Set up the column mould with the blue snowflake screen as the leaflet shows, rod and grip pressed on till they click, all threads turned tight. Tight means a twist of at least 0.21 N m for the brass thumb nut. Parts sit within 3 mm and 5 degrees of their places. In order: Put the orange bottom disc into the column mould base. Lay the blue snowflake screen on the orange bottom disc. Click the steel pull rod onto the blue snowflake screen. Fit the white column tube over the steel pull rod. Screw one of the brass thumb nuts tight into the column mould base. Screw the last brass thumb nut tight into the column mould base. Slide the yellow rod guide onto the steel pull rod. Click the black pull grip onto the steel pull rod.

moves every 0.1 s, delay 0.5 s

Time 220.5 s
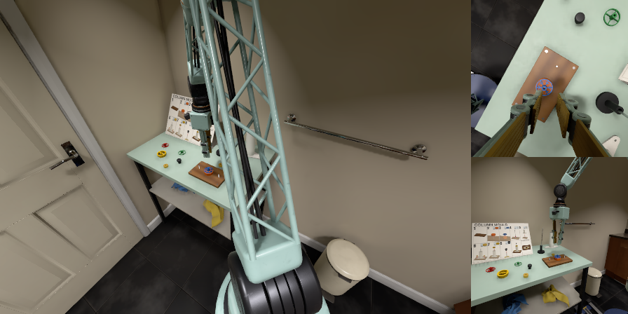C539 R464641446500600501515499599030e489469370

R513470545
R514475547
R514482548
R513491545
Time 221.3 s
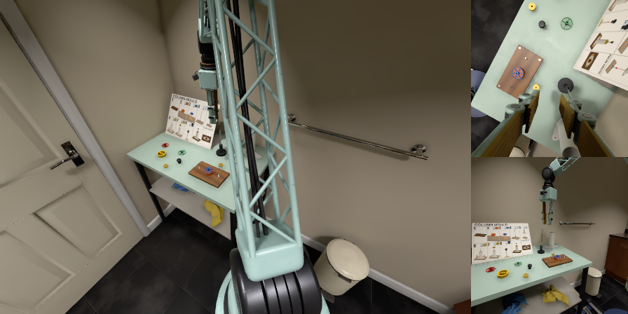C539 R473610478499600499515501599042e497472377

R501508501
hold
R500500500
hold
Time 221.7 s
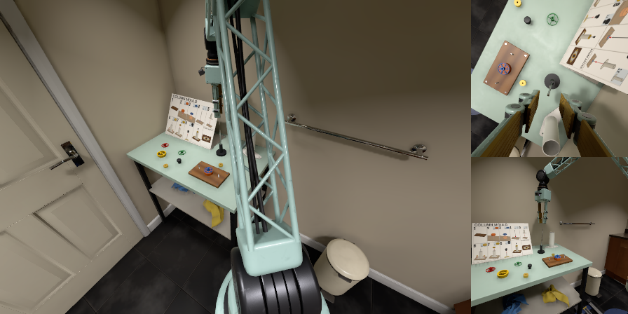C539 R477612490499600498515502599042e498478386

R499501500
R500507500
R500515500
R500527501
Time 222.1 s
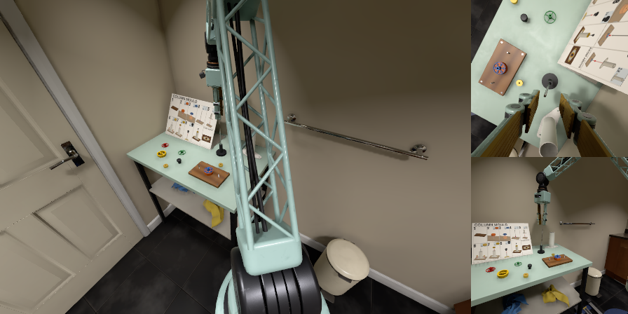C539 R477614490500600500515500599042e498479386

R500535500
R500541500
R500542500
R500541500
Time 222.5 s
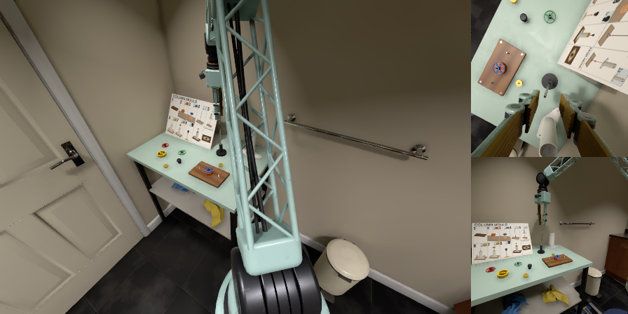C539 R477617490500600500515500599042e498479387

R500539500
R500533500
R500526500
R500517500
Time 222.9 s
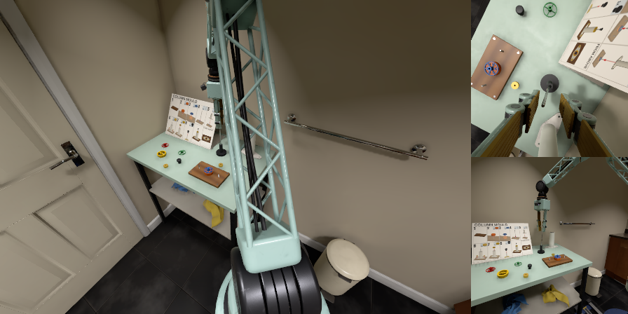C539 R477632490500600499515501599042e497484392

R500511500
R500506499
hold
hold
